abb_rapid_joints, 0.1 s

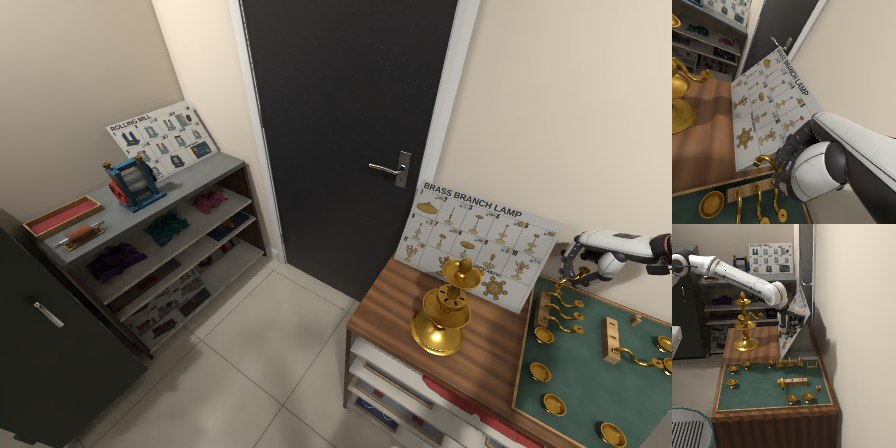R joints 18 43 68 21 72 -105, 761 -78 966, -3 4 -100, 65 76 1, 3, tips 21 53 176, 34 77 178, 9 79 177, -14 61 80, -31 60 72. Torso joints 517. Base. Camera 14 200 1591, 63 40 -67, 53 -85 0
MoveAbsJ [17.7,43.3,68.1,21.1,72.5,-104.9], vmax, fine, tool0;
g_MoveTo 3.1;
Set_thumb [21.2,53.5,176.2];
Set_index [34.2,77.2,178.4];
Set_middle [9.0,78.5,177.4];
Set_ring [-14.1,61.5,79.7];
Set_little [-31.1,59.6,72.3];
Set_torso [517.3];
Set_base [0.0,0.0,0.0];

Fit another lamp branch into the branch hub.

MoveAbsJ [13.2,44.9,63.0,15.6,81.9,-112.9], vmax, fine, tool0;
g_MoveTo 0.0;
Set_thumb [23.4,70.3,170.7];
Set_index [32.0,67.8,175.0];
Set_middle [8.7,71.2,173.7];
Set_ring [-14.3,61.9,79.4];
Set_little [-30.4,58.8,72.7];
